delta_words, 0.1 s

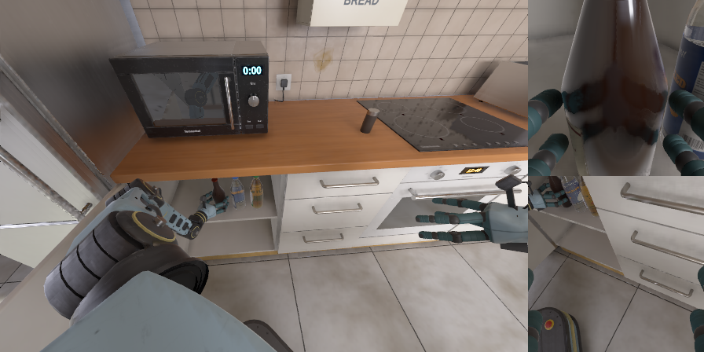R 404 359 241, -54 63 55, 81 21 56, 112, tips 19 -66 131, 19 66 131, -19 66 131, -19 -66 131. L -227 688 569, 35 23 91, 93 0 -36, 73, tips 19 45 131, 19 -45 131, -19 -45 131, -19 45 131. Head 40 43. Camera 1242, 0 68 73, 100 0 0

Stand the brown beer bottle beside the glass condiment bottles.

R right 0 tipaway 0 L up 1 close 1t500500500i500500500m500500500r500500500
